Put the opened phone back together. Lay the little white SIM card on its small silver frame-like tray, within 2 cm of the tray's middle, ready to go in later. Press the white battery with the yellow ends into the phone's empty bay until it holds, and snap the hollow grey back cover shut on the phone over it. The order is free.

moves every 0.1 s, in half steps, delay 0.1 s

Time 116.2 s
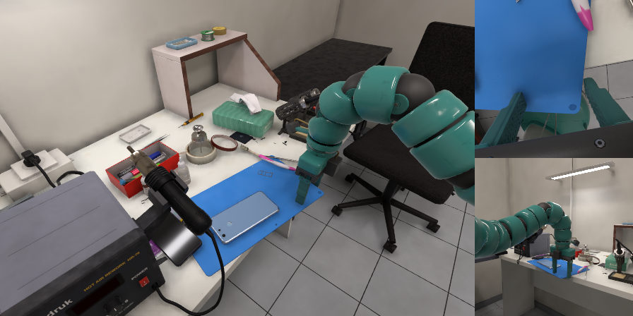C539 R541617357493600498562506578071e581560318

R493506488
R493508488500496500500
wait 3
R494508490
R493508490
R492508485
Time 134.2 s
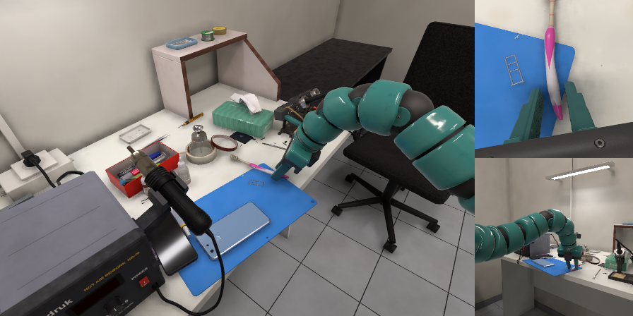C539 R523615372458589518540500592027e585566318

hold
hold
hold
hold
R501498498500500500496
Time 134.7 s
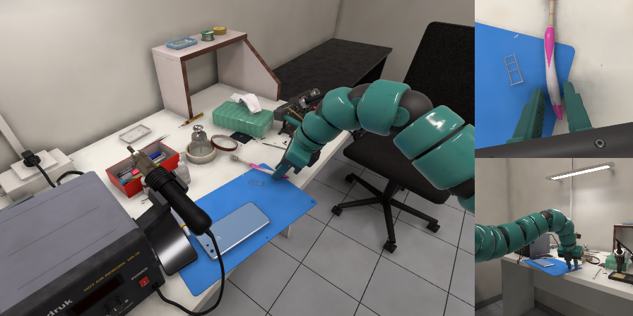C539 R523615372459589518540500592024e585566318

hold
R501498498500500500496
hold
R499500498502500501496
hold
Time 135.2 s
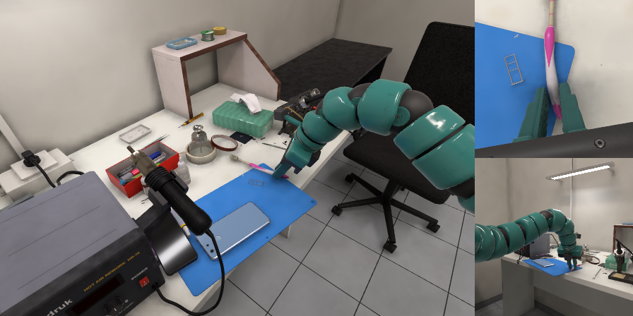C539 R523615372459589518540500592016e585566318

R501498498500500500497
R500498500
hold
hold
R501498498500500500497
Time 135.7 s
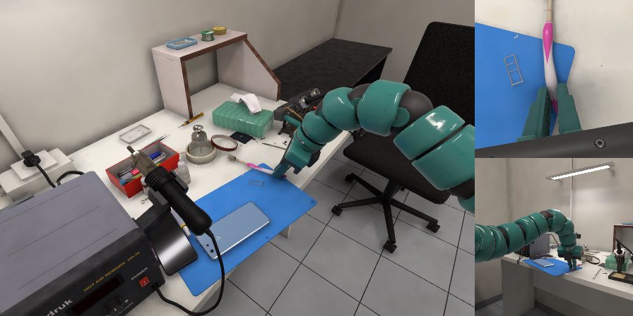C539 R523615372459589518540499592010e585566318

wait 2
R501496498
R501494498
R501490502
R504486509
R507484521
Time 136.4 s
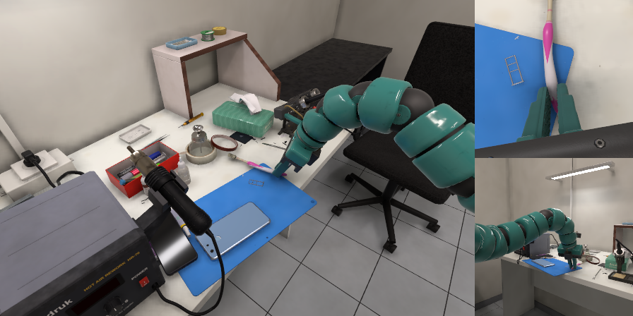C539 R523614373459589518540500592010e585565318

R510484530500502500500
R511488543
R507492548499502502500
R500492552
R490494551502502501500
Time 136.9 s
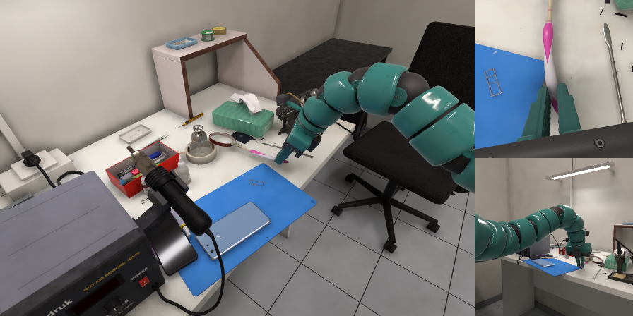C539 R525611385459589519541500591010e588562332

R482500549
R474500549
R471502544499502502500
R472500542
R476498535
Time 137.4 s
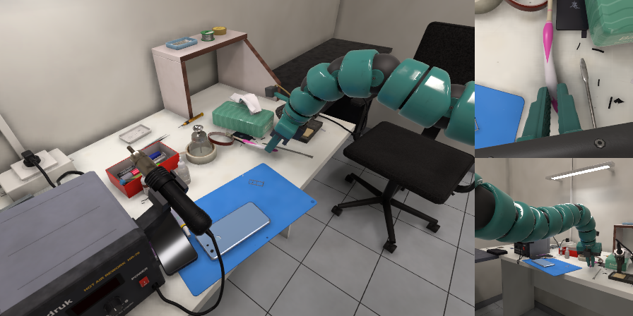C539 R519612396460590519542499591010e589554347

R480498528
R484496520501502502500
R490498512
hold
R499498498
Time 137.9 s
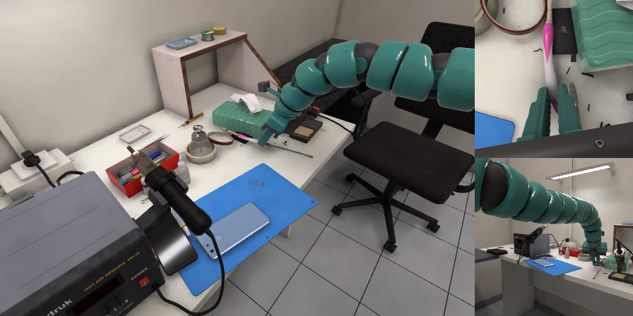C539 R515612403459589520543499590010e586545357

hold
hold
R501502498500504500500
R502506499500508500500
R501508498500506500500
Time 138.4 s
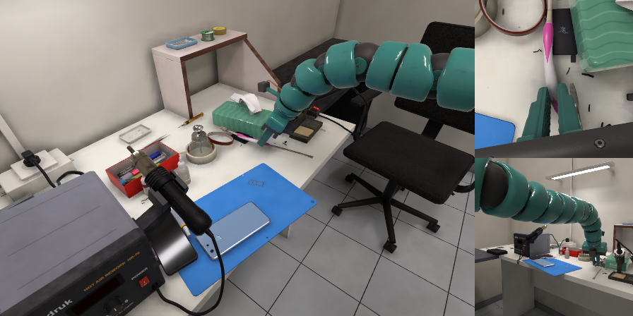C539 R515613403460589521546500589010e585545356

R501510498500504500500
R500510500
R501508498500500500507
hold
hold
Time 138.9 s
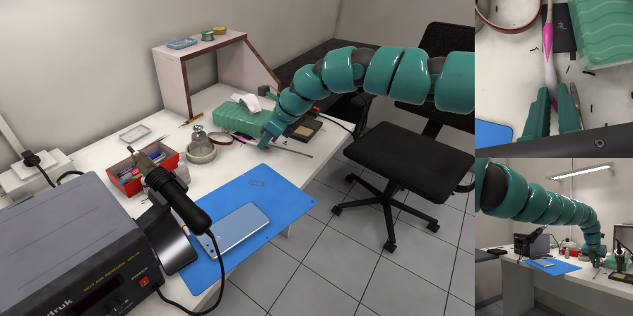C539 R515615403460589521547500588010e585546356

hold
hold
hold
R501496498
R503492497
R504486493
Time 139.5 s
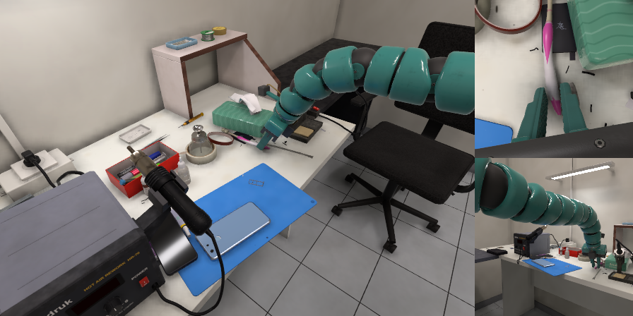C539 R516615403460589521547500588017e585546356

R504480487
R503476476
R502474465
R503484445499502498500e502516455
R502486434495506495540e490514447
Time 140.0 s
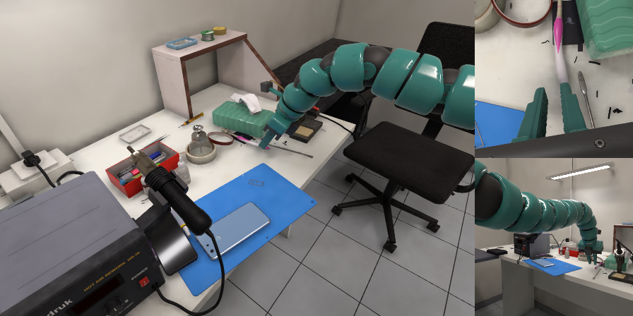C539 R517609397460589522547500588017e587549351

R506496421491512489540e479510442
R507500415488518484540e470502444
R509506411484522477540e459492453
R511510410478526473540e458486465
R513510410478526473530
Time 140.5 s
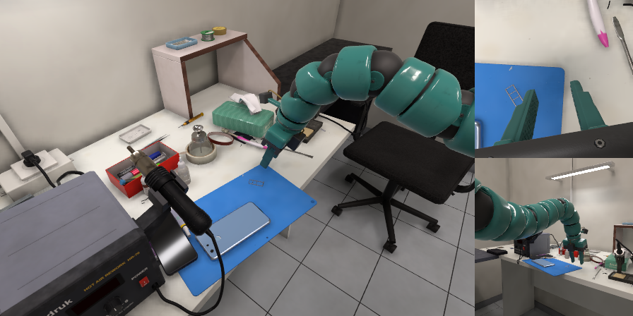C539 R519609373478596515562502578058e579550334

R512510412478526473500e463474490
R510508422480524476500e470466504
R512504437483520479500e476466510
R509502455488514484500e483472508
R504502470493508490500e488480507
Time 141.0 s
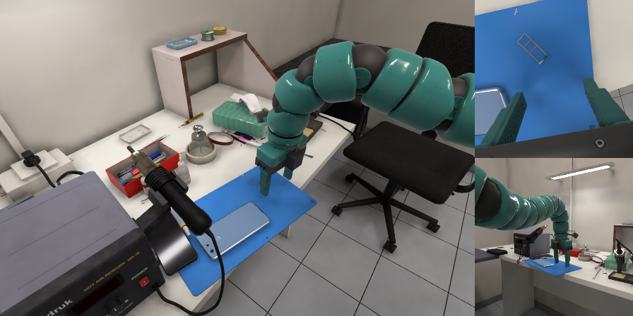C539 R522611356498600502576500565070e574545333

R501498488
hold
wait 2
R501498496
R501502496
R501506498e502492509
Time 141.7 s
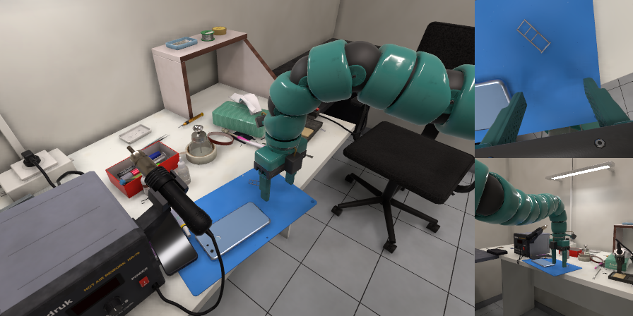C539 R522611354501600500577500563070e572543333

R500514500e503488513
R500518500e498492514
R501518498e500498508
R501514498
R502510501
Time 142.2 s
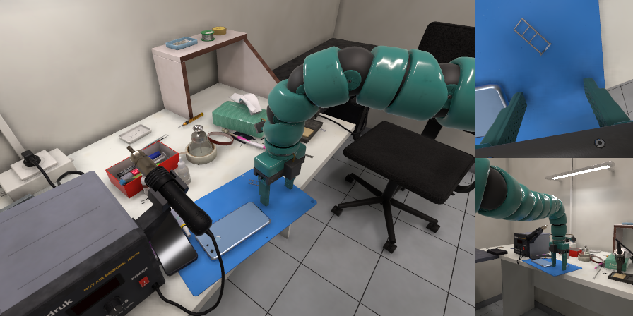C539 R522616354501600500577499563070e572541335

R503506503
R508506508
R511506513
R513506514
R513506512
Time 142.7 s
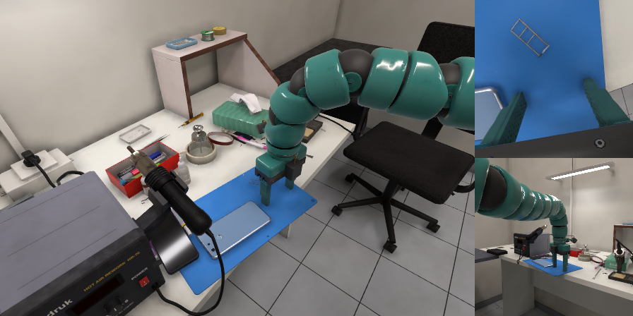C539 R522617355500600500577500564070e573542337

R515506515
R515506515
R515506515
R515506513
R515506513
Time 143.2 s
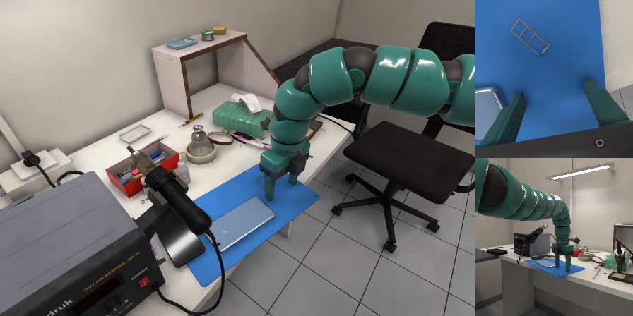C539 R525617359500600500577500564070e575541339

R513506512
R513506514
R515506515
R515506515
R513506512
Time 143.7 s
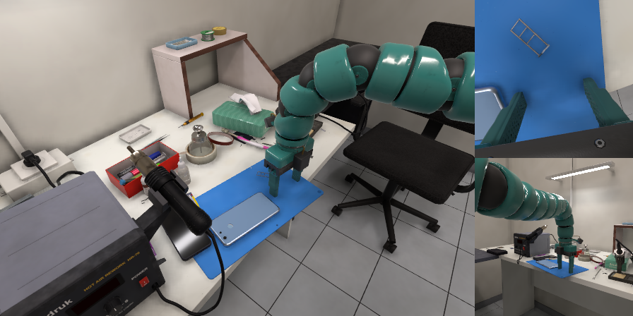C539 R528617362500600500577500564070e578541341

R513506512
R515506513
R515506515
R513506514
R513506514
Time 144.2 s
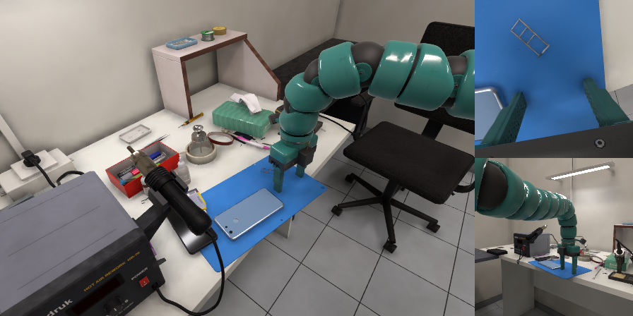C539 R531617365500600500577500564070e580541343

R515506513
R513506512
R510506509
R507506504
R506506502
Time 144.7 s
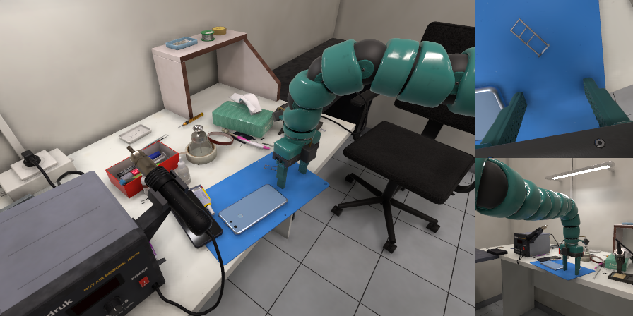C539 R533617369500600500577500564070e582541345

hold
hold
R504502499
R504498499
R509490496500498500500
R514484496501496502500
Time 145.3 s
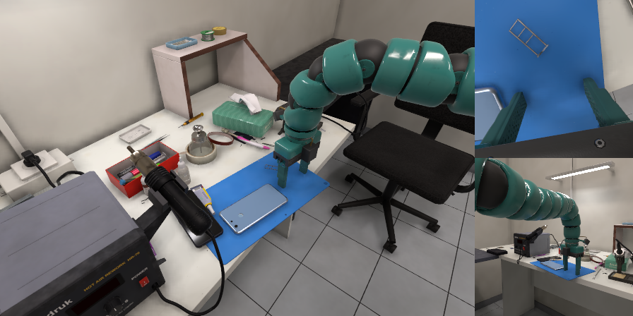C539 R534616369500600500577500563070e582541345

R514488494501494504500
R515494492501494502500
R512496493501494502500
R504494493501492504500e514514487
R498494493503490505500e503536468
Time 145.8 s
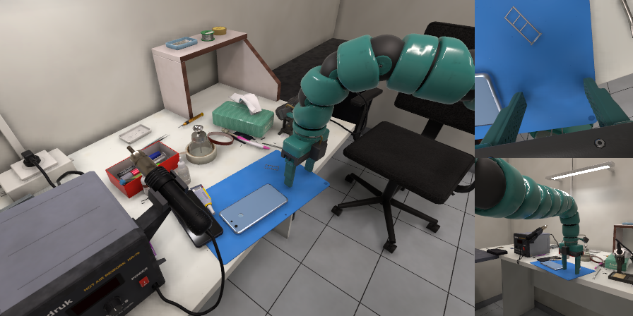C539 R537614368498600501574501567070e588539344

R505496491e495548453
R518500495499496502500e495552445
R526500495499494504500e487552434
R530502490501492504500e485544427
R533506485501492502500e487532434
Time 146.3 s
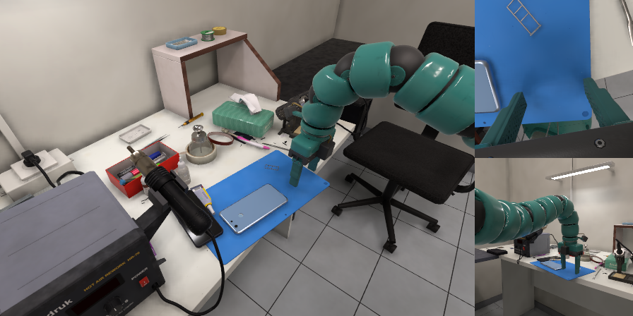C539 R540613367493600501569504572070e587551332

R529504487501490502500e492522448
R522502489501490502500e497514460
R515502492
R508502494500498500500
hold
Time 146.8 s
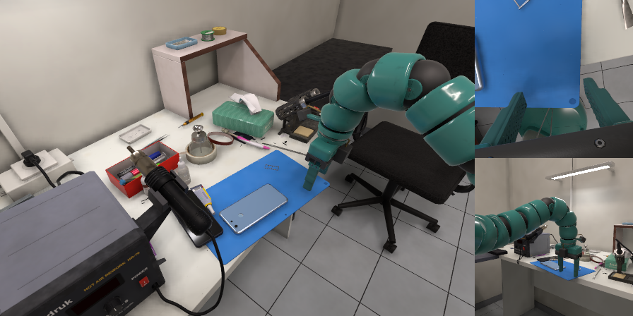C539 R547614364489599501564506577070e586556319

hold
hold
R501502498
R501506496e495512495
R503510497e493518496
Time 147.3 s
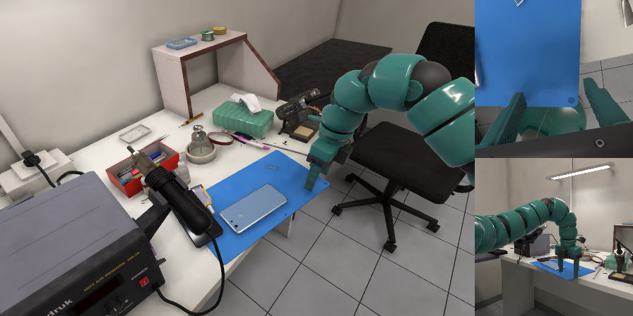C539 R547614364489599501564506577070e586556319

R502512499e497518495
R501512498e499514498
R500508500e500510500
R500506500e499514498
R501506498
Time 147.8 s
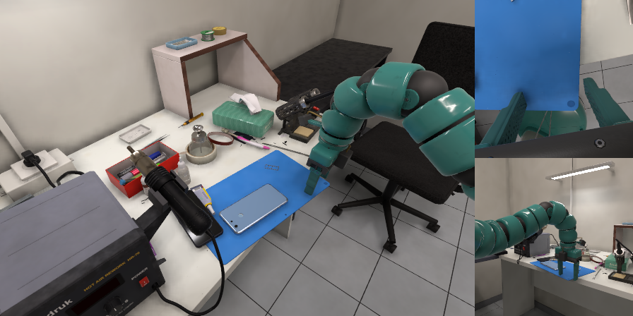C539 R547617364489599501563506577070e585560319

R501508498
R501510498
hold
R500510500
hold
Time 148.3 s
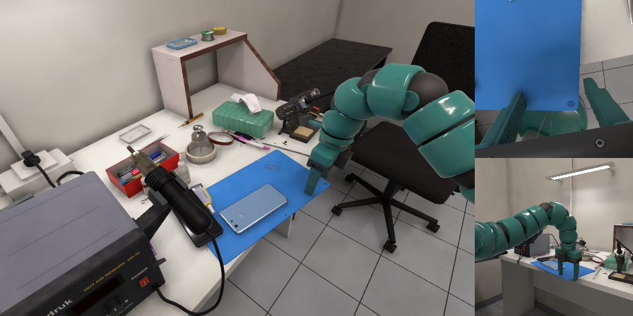C539 R547617364489599501564507577070e585561319

hold
hold
R501510498
R501512498
hold
R500514500
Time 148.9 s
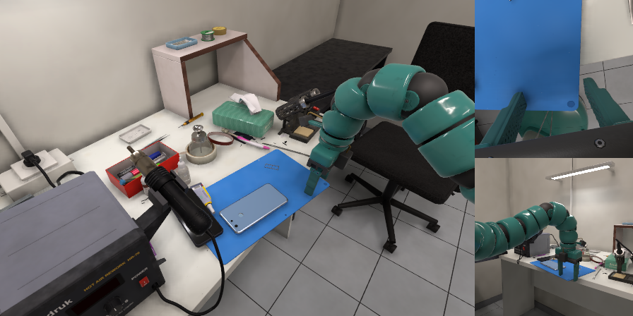C539 R547618364488599500563507577070e585561319

hold
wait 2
R499510498
R497510495
R494510492
R493510490
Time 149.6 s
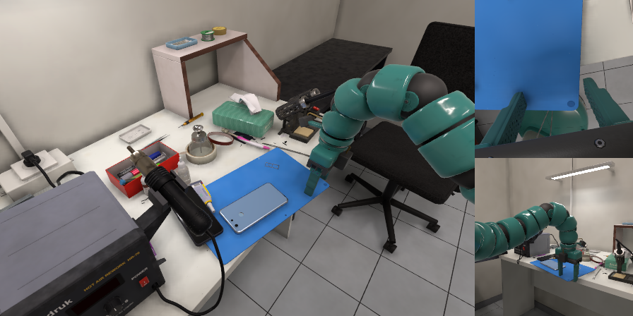C539 R547618364488599500563507577070e585562319

R489510487502498499500
R486510482
R485510481
R486510482
R488510482502498499500
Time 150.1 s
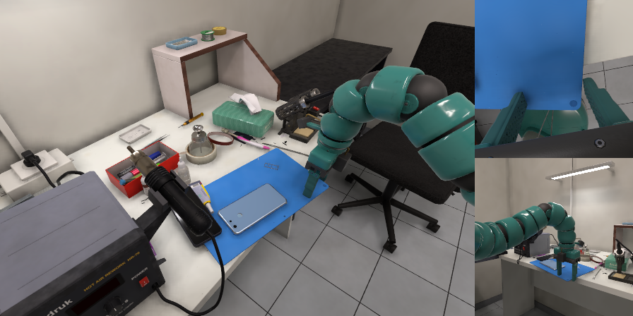C539 R546618362489599501563506577069e584562317

R486510482
R486510482
R486510482501496498500
R488510482
R488512484
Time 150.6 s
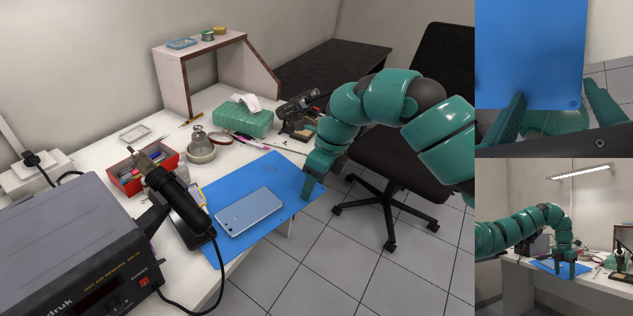C539 R544618360489599501563506577070e583561315

R490512485
R492510485
R493510488
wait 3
R491510487500496500500
R490510485
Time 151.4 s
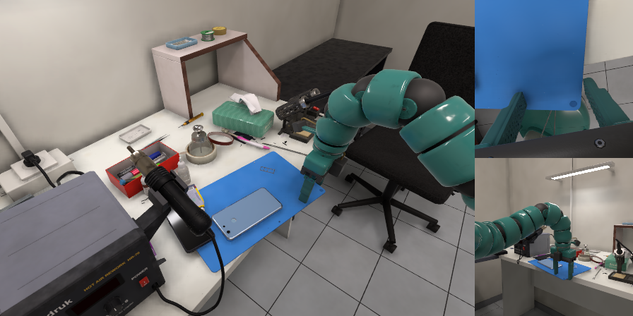C539 R543618359489599501563506578070e582561315

R486512482
R488512482501496498500
R485510479
R487510480e491512489
R487510480500494500500e491518487
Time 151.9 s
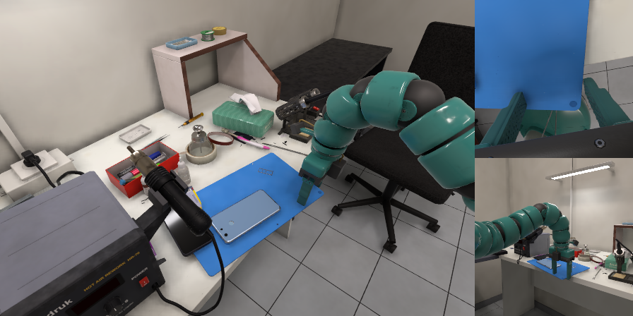C539 R541618357489599501562506578070e582561314

R486512482
R486512482
R485512479
R485512479
R487512480501494498500
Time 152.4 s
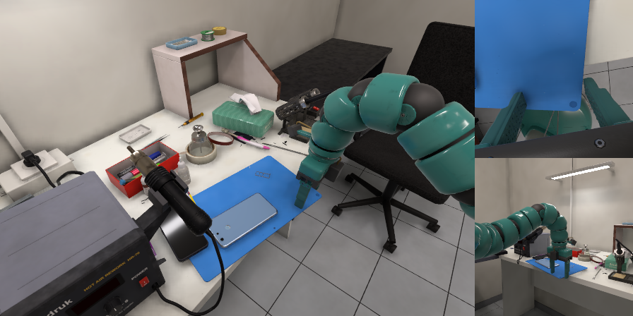C539 R540618354489599501561506579070e580562312

R487512480
R488512478
R488512478
R487512480500494500500
R487512480
